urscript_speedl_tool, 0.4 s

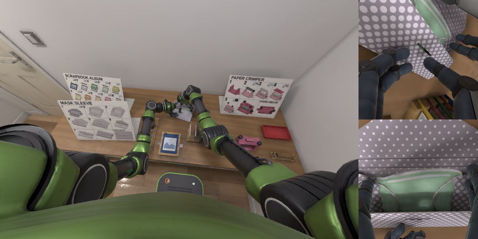R 33 804 578, 4 100 9, 96 -2 -29, 126, tips 0 -75 146, 12 74 147, -12 74 146. L -9 780 507, 52 83 18, 79 -56 27, 16, tips 0 16 145, 12 -20 148, -12 -15 147. Base. Head 6 60. Camera 826, 0 87 50, 100 0 0

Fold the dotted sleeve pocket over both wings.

speedl(in_tool([0.000, 0.000, 0.000, 0.00, 0.00, 0.00]), a=5) # right
rq_move(18) # right
set_thumb([0.000, 0.000, 0.000]) # right
set_index([0.000, 0.000, 0.000]) # right
set_middle([0.000, 0.000, 0.000]) # right
speedl(in_tool([-0.013, 0.000, 0.007, 0.03, 0.07, -0.14]), a=5) # left
rq_move(199) # left
set_thumb([0.000, 0.020, 0.000]) # left
set_index([0.000, -0.016, -0.003]) # left
set_middle([0.000, -0.019, -0.001]) # left
set_base([0.000, 0.000, 0.000])
set_head([0.00, 0.00])
